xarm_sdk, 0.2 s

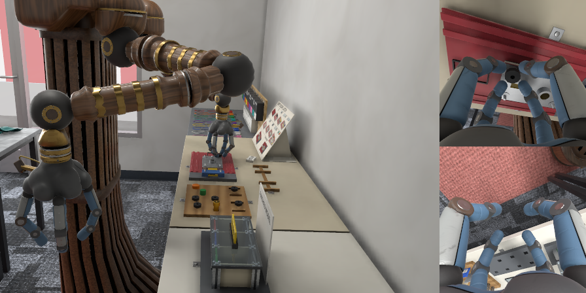R 48 -720 199, 0 0 -100, 94 34 0, 60, tips 0 -40 179, 40 0 179, 0 40 179, -40 0 179. L 439 357 60, -1 -1 -100, 87 -49 0, 37, tips 0 28 179, 29 -1 178, 0 -29 179, -28 0 179. Base. Camera 349 -1459 644, 5 96 -29, 100 -3 5
right.set_servo_cartesian([47.7, -720.1, 198.9, 179.9, 0.0, 110.1])
right.set_gripper_position(260)
right.move_thumb(0.0, -39.8, 178.7)
right.move_index(39.6, 0.0, 178.8)
right.move_middle(0.0, 39.6, 178.8)
right.move_ring(-39.7, 0.0, 178.8)
left.set_servo_cartesian([439.1, 357.4, 60.2, -179.9, 0.7, 60.6])
left.set_gripper_position(162)
left.move_thumb(0.0, 28.3, 178.8)
left.move_index(28.6, -0.7, 178.3)
left.move_middle(-0.1, -28.6, 178.8)
left.move_ring(-28.1, 0.3, 178.7)
base.move(0.0, 0.0, 0.0)

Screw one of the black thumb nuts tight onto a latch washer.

right.set_servo_cartesian([47.5, -719.9, 199.0, 179.9, 0.0, 110.1])
right.move_thumb(0.0, -39.4, 179.0)
right.move_index(39.6, 0.0, 179.4)
right.move_middle(0.0, 39.6, 179.4)
right.move_ring(-39.6, 0.0, 179.4)
left.set_servo_cartesian([439.2, 357.0, 59.8, -180.0, 0.0, 86.6])
left.move_thumb(0.0, 28.4, 178.8)
left.move_index(28.7, -0.6, 178.3)
left.move_middle(-0.1, -28.7, 178.7)
left.move_ring(-27.8, 0.3, 178.4)
base.move(0.0, 0.1, 0.0)
